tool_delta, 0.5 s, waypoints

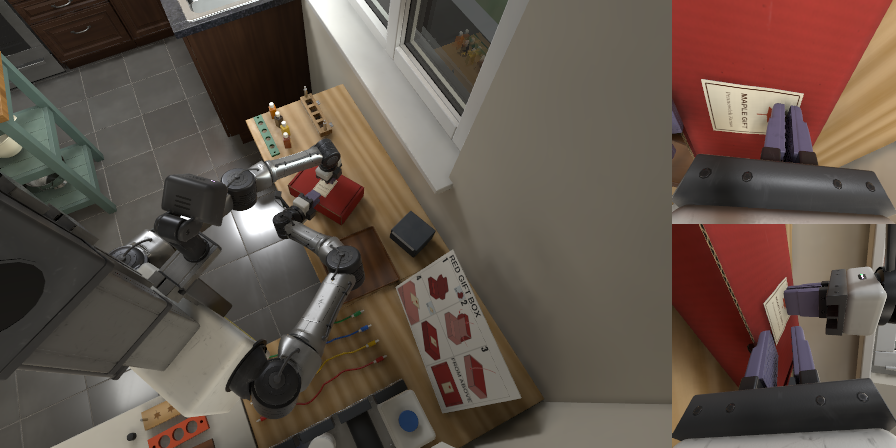R -114 1232 676, 54 30 79, 17 -96 24, 19. L -58 1246 763, 2 100 2, 57 -3 82, 4. Base. Camera 1333, -3 91 42, 100 3 0

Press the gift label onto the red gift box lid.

R475496416500500500511 L489472496500500500503 B500500500
